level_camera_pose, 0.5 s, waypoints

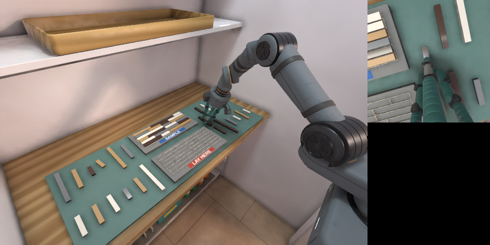R 146 579 791, -20 95 23, 34 -15 93, 36. Camera 612, 2 61 79, 100 -4 0
R536645448480595523534485593036

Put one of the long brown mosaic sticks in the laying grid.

R537639448484597520541488591043
